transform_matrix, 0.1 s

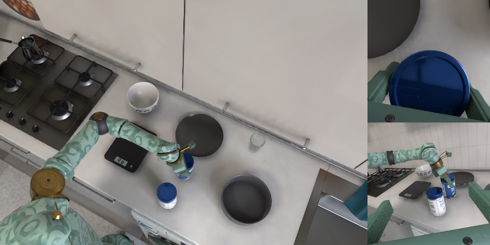R 388 -145 314, 18 98 -11, 98 -18 1, 110. L 551 274 93, 37 -1 -93, -4 -100 0, 84. Camera 380 -177 1411, 15 43 -89, 96 -30 2
right matrix: 0.014 0.983 0.183 0.388 0.110 -0.184 0.977 -0.145 0.994 0.007 -0.111 0.314; gripper: 0.110
left matrix: 0.928 -0.042 0.370 0.551 -0.040 -0.999 -0.013 0.274 0.370 -0.003 -0.929 0.093; gripper: 0.084

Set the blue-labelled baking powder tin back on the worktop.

right matrix: 0.013 0.983 0.184 0.388 0.111 -0.184 0.977 -0.145 0.994 0.007 -0.111 0.314
left matrix: 0.928 -0.042 0.369 0.550 -0.040 -0.999 -0.012 0.275 0.369 -0.003 -0.929 0.092; gripper: 0.110
